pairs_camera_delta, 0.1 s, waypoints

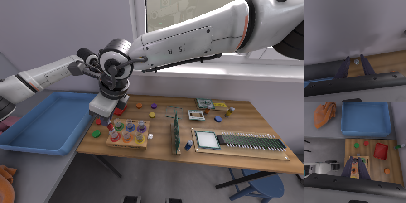R -171 68 383, -41 59 70, 22 -68 70, 21. L -250 -117 669, 5 24 97, 99 8 -8, 43. Base. Camera 489, 0 -72 -70

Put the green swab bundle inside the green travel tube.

R: position x=+0 y=+0 z=+0 grip=-4 | L: position x=+0 y=+3 z=+1 rotation rx=+0.3 ry=+0.2 rz=+0.4 | base forward=+0 left=+0 turn_left=+0.0
